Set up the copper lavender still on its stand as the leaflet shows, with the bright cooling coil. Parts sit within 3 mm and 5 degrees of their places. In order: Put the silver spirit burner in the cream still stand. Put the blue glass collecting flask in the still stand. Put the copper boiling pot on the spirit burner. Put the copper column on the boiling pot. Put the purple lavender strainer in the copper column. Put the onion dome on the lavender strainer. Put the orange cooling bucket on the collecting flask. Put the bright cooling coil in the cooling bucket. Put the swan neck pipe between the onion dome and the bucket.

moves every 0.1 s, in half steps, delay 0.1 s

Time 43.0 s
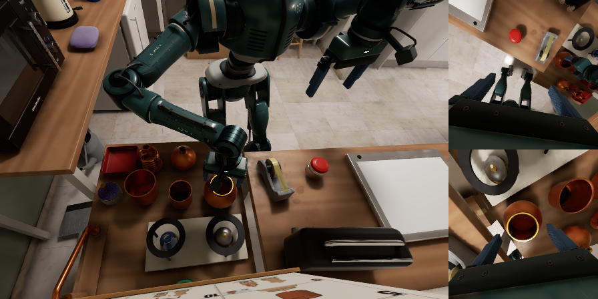C556 R513651322500600500401500513093e446594355 L571580355500600500407500462110e626536406

R500512500
hold
R498502500
hold
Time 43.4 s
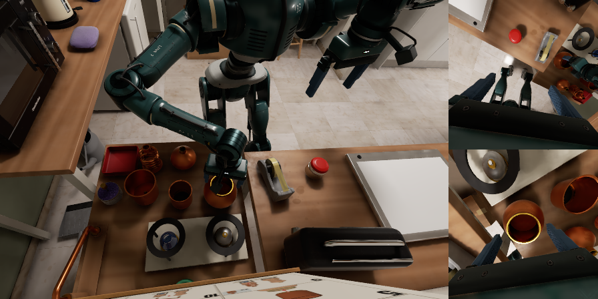C556 R514653322500600500401500513093e446594355 L571580355500600500407500462110e626536406

hold
R500516500
R498532500
R498534500
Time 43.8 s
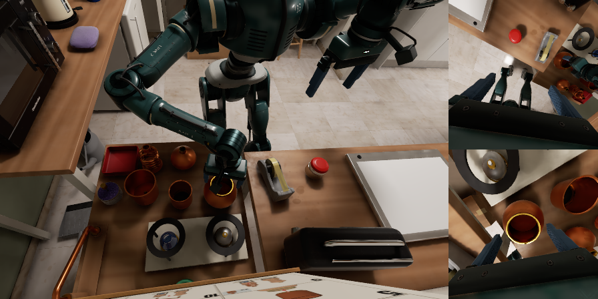C556 R513654322500600500401500513093e446595355 L571580355500600500407500462110e626536406

R500524500
R500516500
R500510500
hold
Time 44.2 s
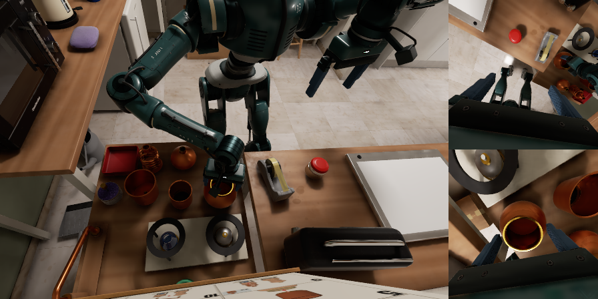C556 R513660322500600500401500513093e446597356 L571580355500600500407500462110e626536406

hold
R500500500500500500475
hold
hold
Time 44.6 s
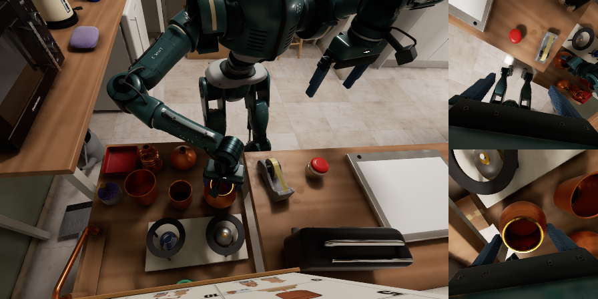C556 R513661322500600500401500513088e446597356 L571580355500600500407500462110e626536406

hold
hold
hold
R500496500
R500478500500500500490
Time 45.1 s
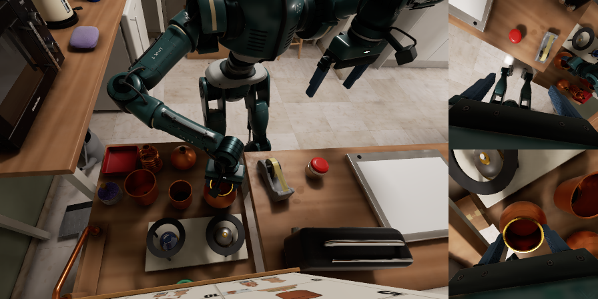C556 R513661322500600500401500513075e446597356 L571580355500600500407500462110e626536406

R500454498
R503428488
R503412478
R506416454
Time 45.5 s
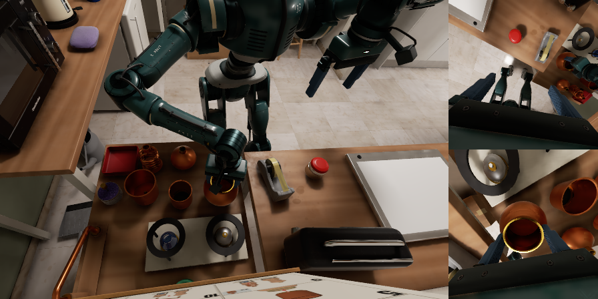C556 R513650320500600500401500513075e446594355 L571580355500600500407500462110e626536406

R510430430
R512450413
R511466404e558482469
R511478402e564478469
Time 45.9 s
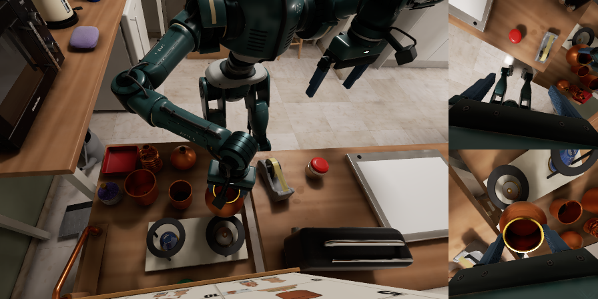C556 R515637306500600501401500513075e453590350 L571580355500600500407500462110e626536406

R511484404
R510496420
R507508440
R502516466
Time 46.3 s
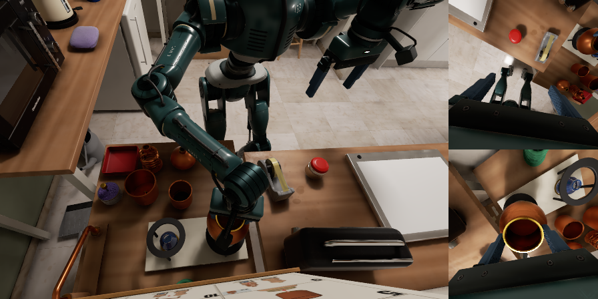C556 R517635288500600501401500513075e467587344 L572580355500600500407500462110e626536406

R501518488
R500514500
R500508502
hold
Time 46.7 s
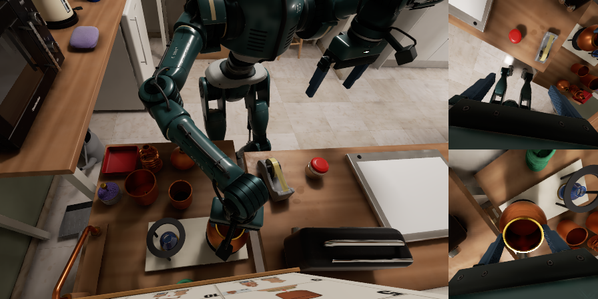C556 R518638285500600500401500513075e471588344 L571580355500600500407500462110e626536406

hold
R500498500
hold
R500500500
R500508500
R500518502
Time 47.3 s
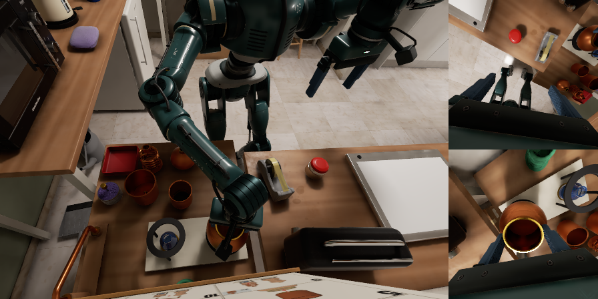C556 R517639285500600500401500513075e470588344 L571580355500600500407500462110e626536406

R500520502
R500518502
R500512500
R502510500500500500513
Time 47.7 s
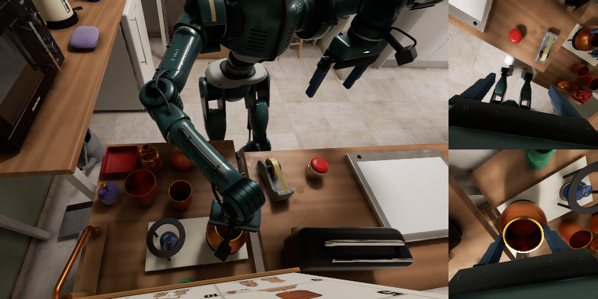C556 R517643285500600500401500513075e470590344 L571580355500600500407500462110e626536406

hold
hold
hold
R498496500
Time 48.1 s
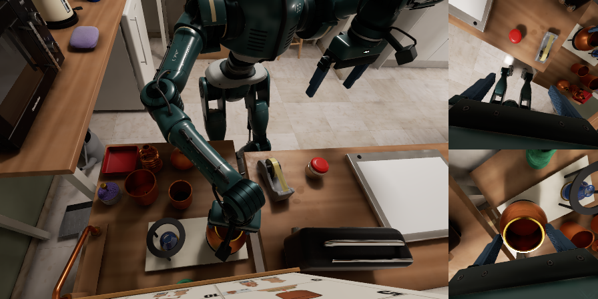C556 R518644285500600500401500513088e471590344 L571580355500600500407500462110e626536406

R498478500
R496458504500500500503
R479446519
R458448534
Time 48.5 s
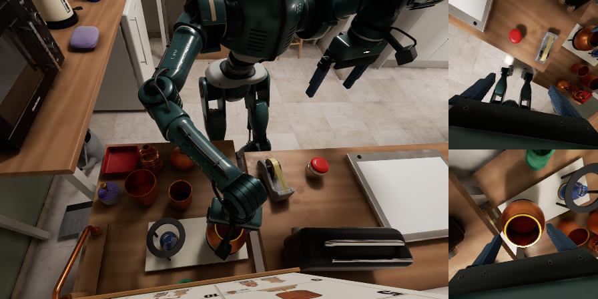C556 R517638286500600500401500513091e470589344 L572580355500600500407500462110e626536406

R437472549
R427502560e406498537
R421522564502502500500e403502547
R421528566e409498551
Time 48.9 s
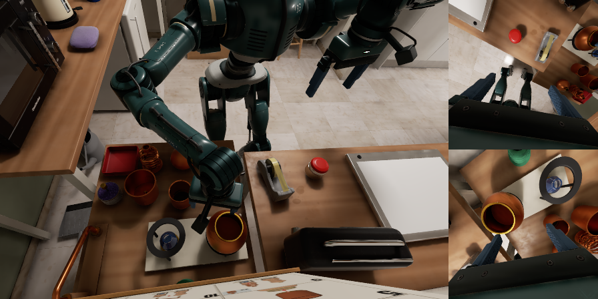C556 R504634296500600499401500513091e454587349 L571580355500600500407500462110e627536406

R423532564e417500556
R425534564
R429544558
R437554551
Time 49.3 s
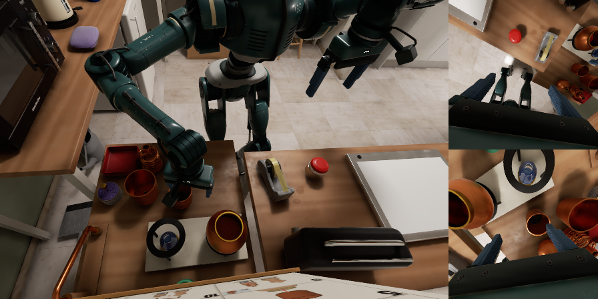C556 R488641310500600500401500514091e436587361 L571580355500600500407500462110e626536406

R458558536502500502500
R477554519
R492542508
R496528502
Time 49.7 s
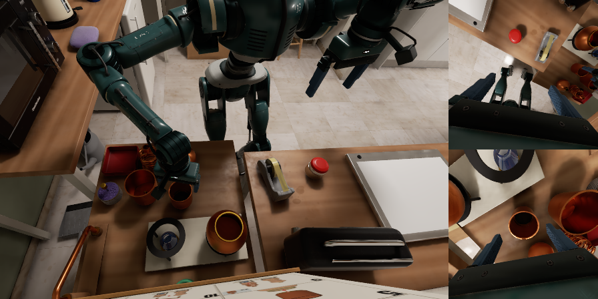C556 R480653316499600501401499514091e428587369 L572580355500600500407500462110e627536406

R500516500
R500510500
hold
hold
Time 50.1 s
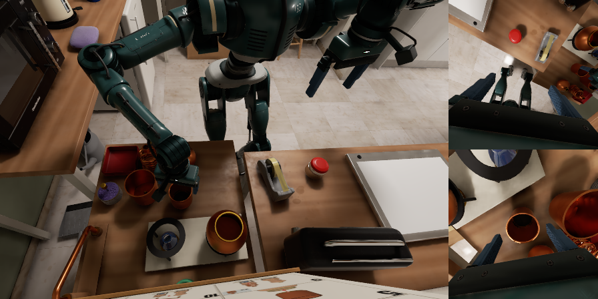C556 R480656316499600501401499514091e428588369 L571580355500600500407500462110e626536406

hold
R502514498
R502528498
R500538500
R500538500
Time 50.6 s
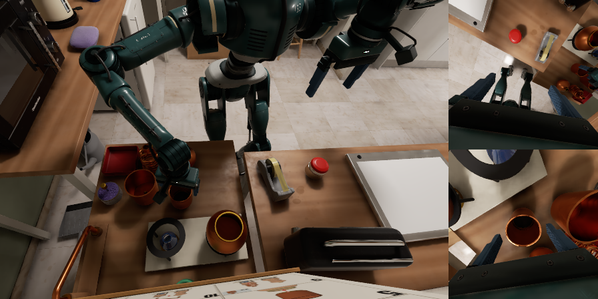C556 R480660316499600501401499514091e429589369 L571580355500600500407500462110e626536406

R500532500
R500524500
R500516502
R500508500
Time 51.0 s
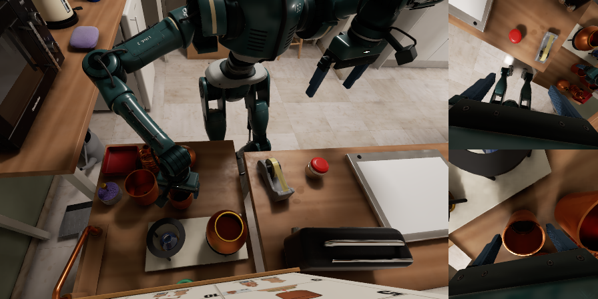C556 R480666316499600501401499514091e430591368 L571580355500600500407500462110e626536406

hold
hold
R500500500500500500475
hold
hold
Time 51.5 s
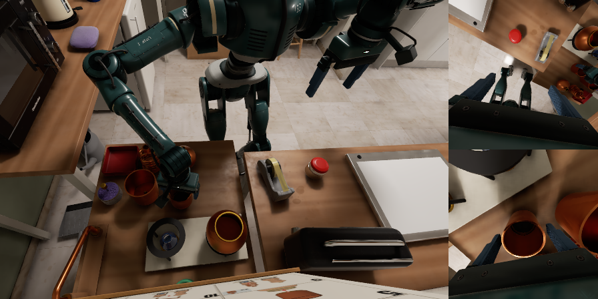C556 R480667316499600501401499514091e430591368 L571580355500600500407500462110e627536406

hold
hold
hold
R500496500
R500476500
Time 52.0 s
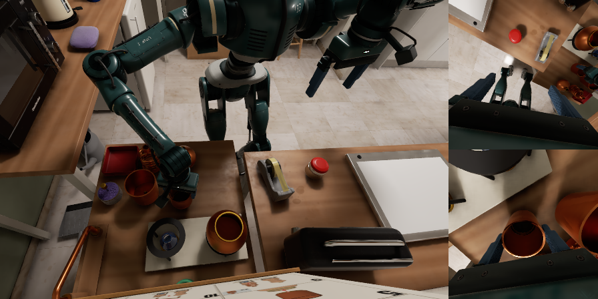C556 R480667316499600501401499514075e430591368 L571580355500600500407500462110e627536406

R500450500
R500420500
R500402500
R502390496
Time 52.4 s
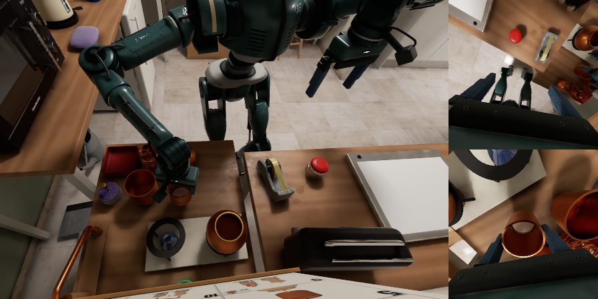C556 R480655316499600500401499514075e429589369 L571580355500600500407500462110e627536406

R506390494e500470494
R523396481e517476477
R540406468e536490460
R561430451500500500500e559502443
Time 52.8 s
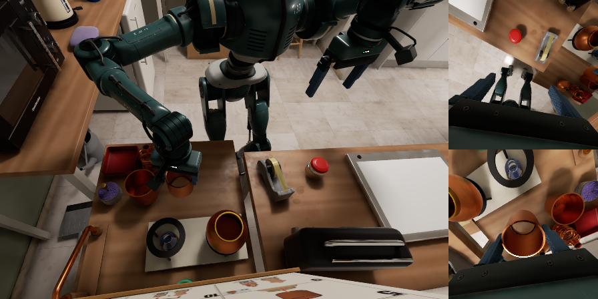C556 R483632314499600500401499514075e429583368 L571580355500600500407500462110e626536406

R575452438e575498434
R584466432e590498432
R584470430498498500500e595496439
R586474432e599490447
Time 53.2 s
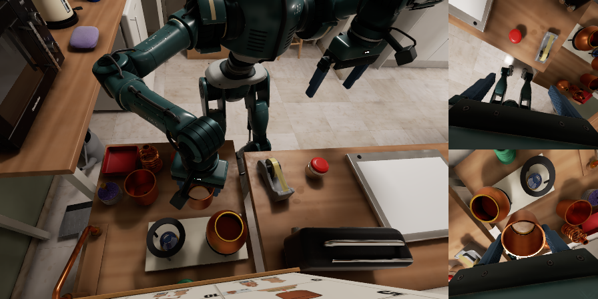C556 R498622301499600501401499514075e444583354 L571580355500600500407500462110e626536406

R584478432e602486455
R573488440e594488467
R559502451e579492478
R534516470e547496488
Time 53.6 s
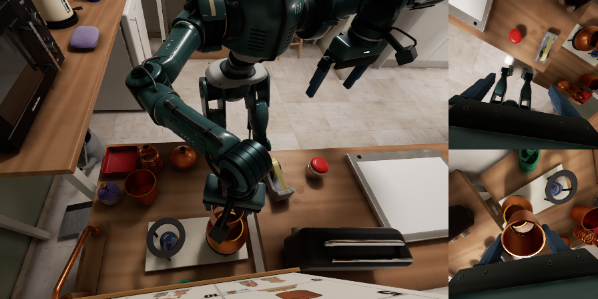C556 R515618288500600501401499513075e465580344 L572580355500600500407500462110e627536406

R513520489498500498500e512502497
R500518498e494508502
R498512500
hold
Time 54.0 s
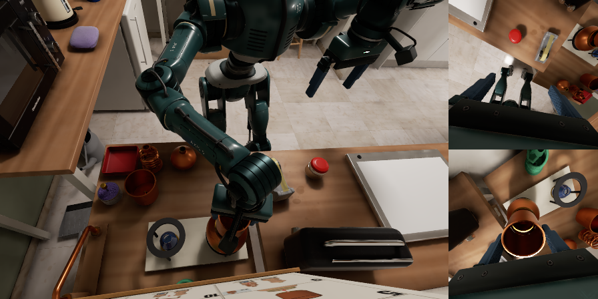C556 R517622285500600500401500513075e471581343 L571580355500600500407500462110e627536406

hold
hold
R500512500
R500524502
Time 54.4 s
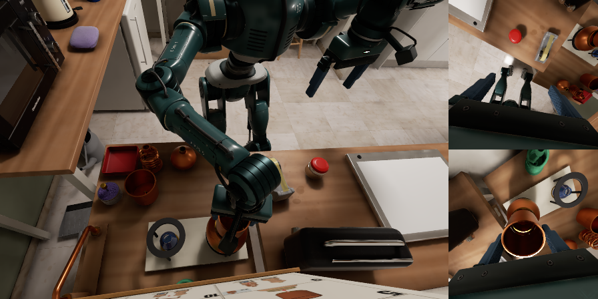C556 R518622285500600500401500513075e471581343 L571580355500600500407500462110e626536406

R500526502
R500522500
R500514500
R500510500500500500513
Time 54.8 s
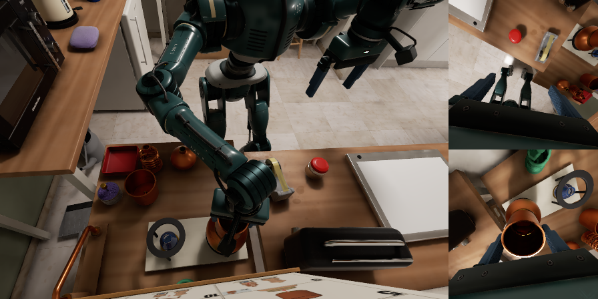C556 R518627285500600500401500513075e470583343 L571580355500600500407500462110e626536406

hold
hold
hold
R500496500
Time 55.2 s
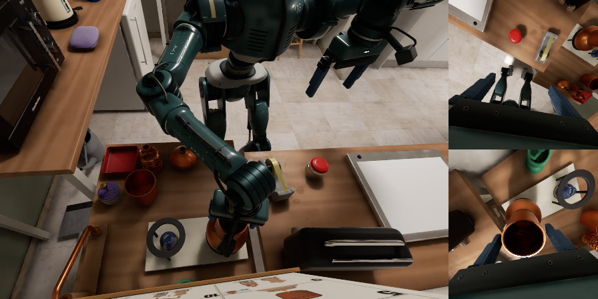C556 R518628285500600500401500513088e470584343 L571580355500600500407500462110e626536406

R500476500
R496452502
R476434509
R449432517500500500460
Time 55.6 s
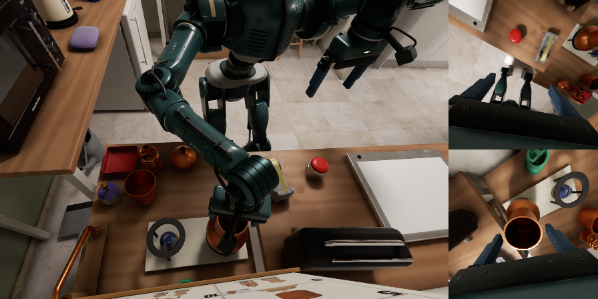C556 R517622286500600500401500513088e470582343 L572580355500600500407500462110e626536406

R423464524498506502460
R404504529496510502460
R396532531496510502460
R398536531496508502462
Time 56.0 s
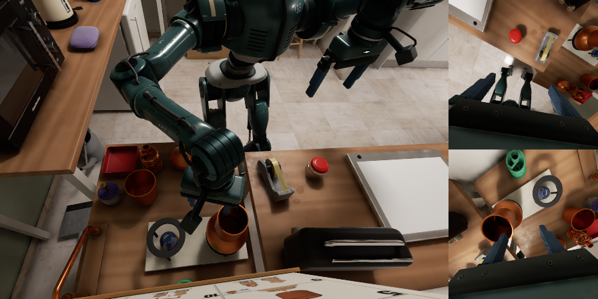C556 R500617291500600497402500517060e457580347 L572580355500600500407500462110e626536406

R400538533496508502500e413506554
R400538533496508502500e419500558
R398538533498508500500
R398538533498508500500
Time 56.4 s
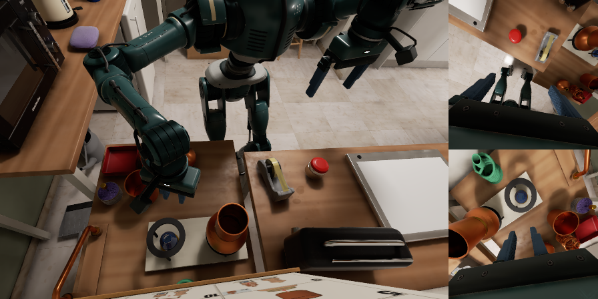C556 R479625298498600494403499523027e438582359 L571580355500600500407500462110e626536406

R398538533496508502500
R400538533496508502500
R400538533496508502500
R400538531496508502500
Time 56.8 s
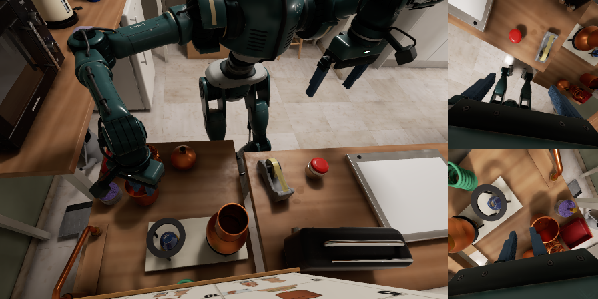C556 R458633305497600492404500529027e424581373 L571580355500600500407500462110e626536406

R398538531496506502500
R398538533496508502500
R398538533496510502500
R402540531496510502500
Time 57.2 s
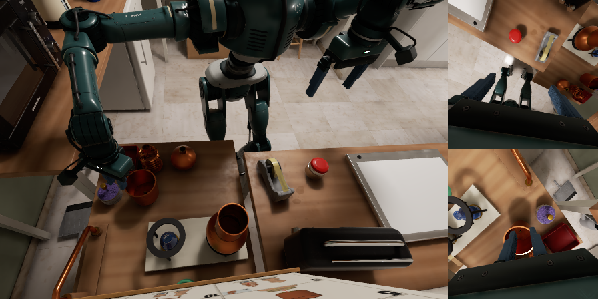C556 R436642311495599489406500534027e416577387 L571580355500600500407500462110e626536406

R419542526
R437542521
R465536512500502500500
R486528505
